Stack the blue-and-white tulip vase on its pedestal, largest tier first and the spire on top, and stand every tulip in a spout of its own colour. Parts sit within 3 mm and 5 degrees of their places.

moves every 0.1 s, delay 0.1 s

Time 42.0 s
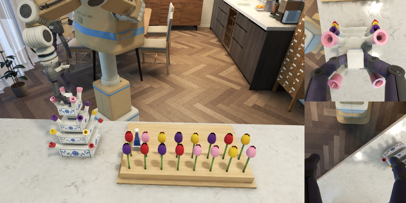C535 R389589487500600500573500432126t500426646i500574647e354512527 L417608413517599499497500400021t500520645i500482646e452515431

L500509502
L500507502
L500503502
hold
hold
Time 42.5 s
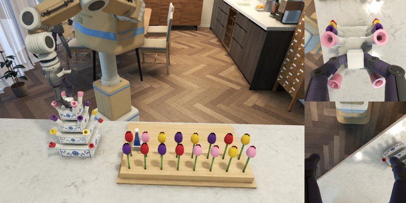C535 R389589487500600500573500432126t500426646i500574647e354512527 L417612413517599499496499400021t500520645i500482646e452518430

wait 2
L501498502t500480491i500529486
Lt500493498i500511497
Lt500501500i500499500
Lt500503500i500497500
L500499503t500505500i500495500
Lt500512500i500487500
hold
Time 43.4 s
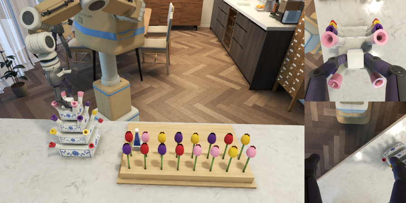C535 R389589487500600500573500432126t500426646i500574647e354512527 L417612413517599499496499400030t500524646i500478647e452518430

Lt500506500i500492500
Li500498500
hold
L501497502
L500489502
L501479502
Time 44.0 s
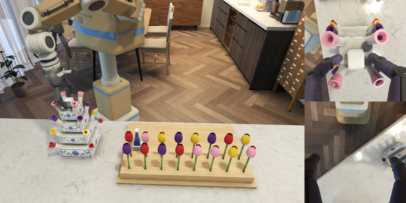C535 R389589487500600500573500432126t500426646i500574647e354512527 L417611413517599499496499400047t500532646i500468647e452517430

L505471501
L512467500
L527472499500500499500e522481502
L541482499
L550498499500500499500
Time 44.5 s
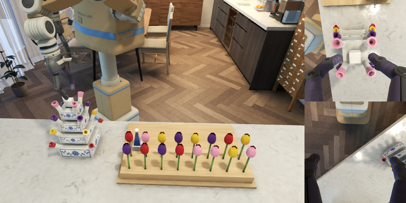C535 R389589487500600500573500432126t500426646i500574647e354512527 L424598412517599498496499400047t500532646i500469647e463508431

L552513501499500499500
L548525503
L545532505
L541535505500500499500
L541537504
